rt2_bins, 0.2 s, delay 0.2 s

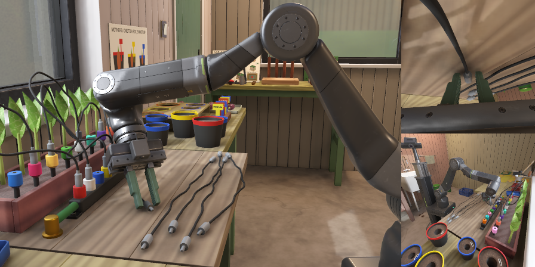R 609 -14 16, -28 56 -78, -89 -45 0, 24. Base. Camera 522 716 314, -2 -98 -22, -100 2 0

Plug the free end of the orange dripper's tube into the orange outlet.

0 128 128 128 128 128 128 255 128 128 128
